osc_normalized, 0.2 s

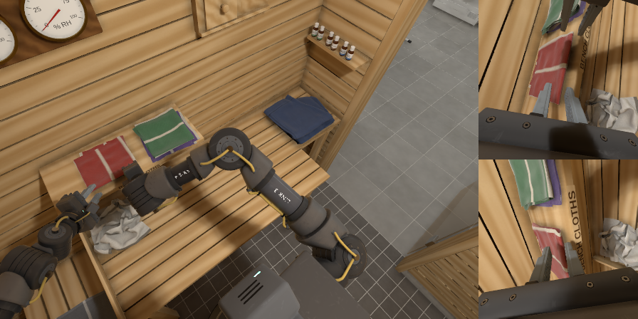R 681 0 398, 82 -8 -57, -57 3 -82, 24. L 691 132 402, 65 -60 -47, -57 3 -82, 24. Base. Camera 122 47 1189, 39 -37 -85, -66 -75 2

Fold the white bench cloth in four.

[-0.111, 0.010, 0.061, 0.000, 0.000, 0.000, 0.56, -0.114, 0.010, 0.060, 0.000, 0.000, 0.000, 0.56, 0.000, 0.000, 0.000]
